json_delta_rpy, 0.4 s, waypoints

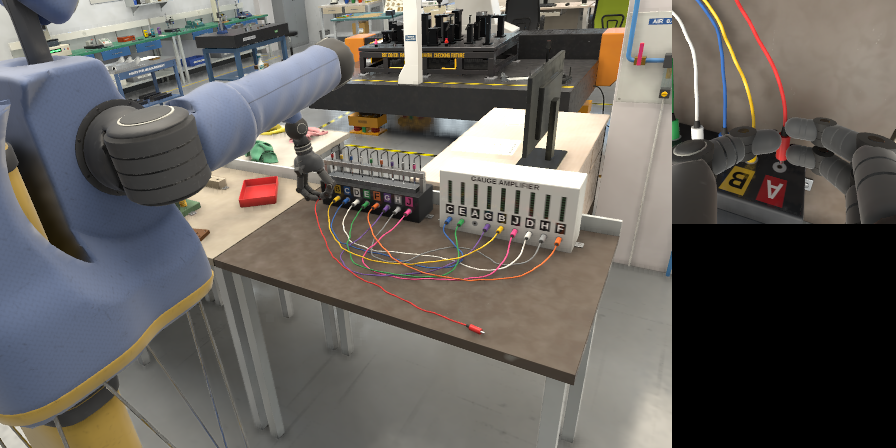R 870 114 56, 8 -17 -98, -13 98 -18, 4, tips 0 -14 159, 15 10 160, -15 13 161. Base. Camera -345 -898 779, 70 55 -47, 57 -81 -10

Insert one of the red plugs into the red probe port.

{"arm": {"position": {"x": 8.2, "y": 0.7, "z": -13.1}, "rotation": {"roll": -0.4, "pitch": -0.6, "yaw": -2.0}, "grip": 0.00, "thumb": {"thumb_x": 0.0, "thumb_y": 17.0, "thumb_z": -11.0}, "index": {"index_x": 0.0, "index_y": -13.0, "index_z": -7.0}, "middle": {"middle_x": 0.0, "middle_y": -16.0, "middle_z": -8.0}}, "base": {"forward": 0.1, "left": 0.1, "turn_left": 0.0}}
